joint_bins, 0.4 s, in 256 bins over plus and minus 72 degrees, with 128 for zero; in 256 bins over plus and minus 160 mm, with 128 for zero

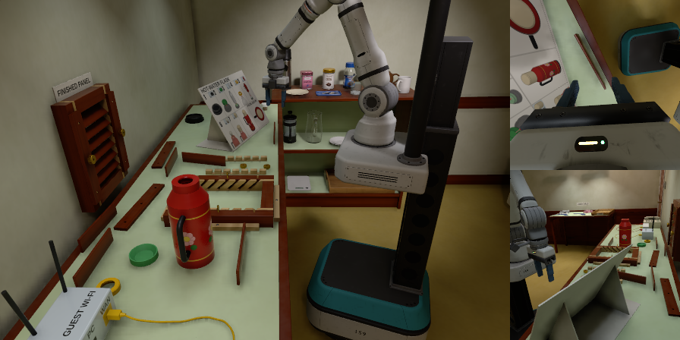R joints 18 20 114 0 46 -104, 505 -145 963, 0 0 -100, -100 7 0, 62. Torso joints 484. Base. Camera -11 1323 1401, 35 -82 -44, -92 -38 -3

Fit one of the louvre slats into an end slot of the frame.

129 132 129 128 123 98 144 128 128 128 128
